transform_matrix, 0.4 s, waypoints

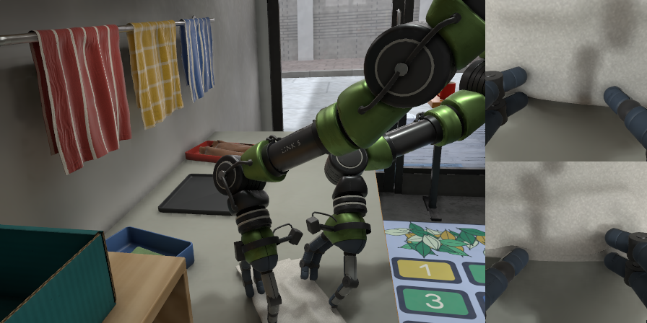R 440 44 22, 36 20 -91, 60 -80 6, 66, tips 0 -42 146, 12 41 147, -12 41 147. L 542 104 18, -2 -2 -100, -53 85 -1, 66, tips 0 42 146, 12 -41 146, -12 -41 146. Base. Camera 397 729 515, 24 -91 -33, -97 -24 -6
right matrix: 0.716 0.598 0.361 0.440 0.567 -0.799 0.199 0.044 0.407 0.062 -0.911 0.022; gripper: 0.066; thumb: 0.000 -0.042 0.146; index: 0.012 0.041 0.147; middle: -0.012 0.041 0.147
left matrix: -0.845 -0.534 -0.019 0.542 -0.534 0.845 -0.019 0.104 0.026 -0.006 -1.000 0.018; gripper: 0.066; thumb: 0.000 0.042 0.146; index: 0.012 -0.041 0.146; middle: -0.012 -0.041 0.146
base: 0.000 0.000 0.000

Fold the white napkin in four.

right matrix: 0.700 0.621 0.353 0.443 0.584 -0.782 0.217 0.046 0.411 0.054 -0.910 0.018
left matrix: -0.847 -0.532 -0.016 0.543 -0.532 0.847 -0.023 0.104 0.026 -0.011 -1.000 0.016; thumb: 0.000 0.042 0.145
